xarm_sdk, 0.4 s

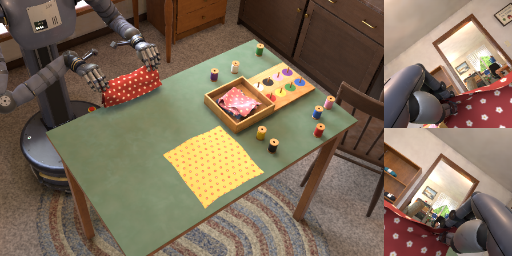R 469 62 114, 85 12 -52, 51 6 86, 0, tips 14 41 125, 25 48 125, 5 50 126, -12 47 122, -28 49 110. L 473 272 114, 85 -12 -51, -51 7 -86, 0, tips 16 -41 125, 23 -51 126, 3 -49 126, -12 -47 122, -28 -49 110. Base. Camera 1648 -442 1310, -51 42 -75, 59 80 4
right.set_servo_cartesian([469.2, 61.7, 114.0, 121.2, -0.5, 97.6])
right.set_gripper_position(0)
right.move_thumb(14.4, 40.8, 124.9)
right.move_index(24.8, 48.1, 125.1)
right.move_middle(4.6, 50.1, 126.4)
right.move_ring(-12.1, 47.1, 121.6)
right.move_little(-27.7, 49.0, 109.6)
left.set_servo_cartesian([473.0, 271.6, 114.4, -120.8, 0.0, -98.2])
left.set_gripper_position(0)
left.move_thumb(15.5, -41.1, 125.2)
left.move_index(23.0, -51.1, 126.0)
left.move_middle(3.4, -48.6, 125.8)
left.move_ring(-12.3, -46.9, 122.0)
left.move_little(-28.1, -48.7, 109.6)
base.move(0.0, 0.0, 0.0)

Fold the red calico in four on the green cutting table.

right.set_servo_cartesian([491.8, 40.8, 149.6, 124.6, -0.5, 97.6])
right.move_thumb(17.4, 64.4, 114.8)
right.move_index(19.9, 36.6, 119.9)
right.move_middle(4.9, 41.2, 121.8)
right.move_little(-27.7, 48.9, 109.6)
left.set_servo_cartesian([495.0, 252.1, 149.9, -124.6, -0.1, -98.2])
left.move_thumb(17.9, -65.9, 114.9)
left.move_index(19.4, -35.6, 120.0)
left.move_middle(4.4, -42.2, 122.4)
left.move_ring(-12.3, -47.5, 121.9)
left.move_little(-28.0, -48.7, 109.6)
base.move(-0.1, 0.0, 0.0)
